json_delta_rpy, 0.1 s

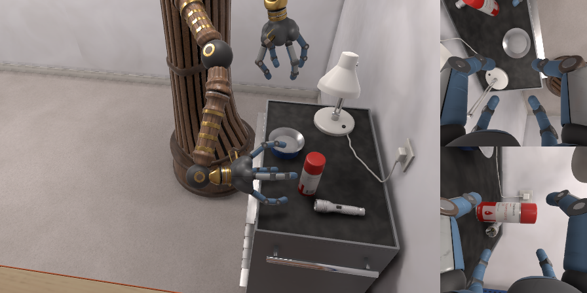R 891 -339 1078, 49 87 -9, 65 -29 71, 163, tips 0 -91 179, 92 0 179, 0 92 179, -92 0 179. L 664 -150 1289, 27 8 -96, -26 -96 -15, 101, tips 0 61 179, 60 0 179, 0 -60 179, -61 0 179. Camera 1356 -938 2005, -54 40 -74, 59 80 0

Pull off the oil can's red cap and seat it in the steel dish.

{"right": {"position": {"x": 4.0, "y": 7.6, "z": -4.3}, "rotation": {"roll": 0.1, "pitch": 0.0, "yaw": -0.1}}, "left": {"position": {"x": 7.2, "y": -13.7, "z": -6.9}, "rotation": {"roll": 0.3, "pitch": -1.2, "yaw": -1.0}}}
